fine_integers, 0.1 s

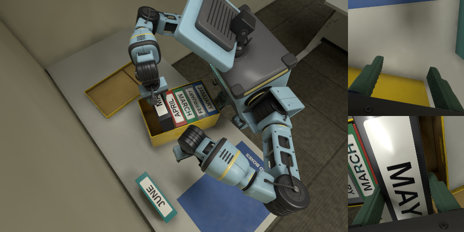R 446 -14 279, -11 0 -99, 99 -2 -11, 59. L 421 261 227, 0 0 -100, 100 -3 0, 65. Base. Camera 566 439 1022, -19 -42 -89, -92 39 1
44645,-1419,27912,-21861,-21411,1188,5917,42123,26061,22687,22473,21883,-17,6512,0,0,0

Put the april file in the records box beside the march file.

44435,-1404,24002,-21860,-21400,1202,4538,42119,26044,22686,22472,21884,-23,6512,8,-21,3
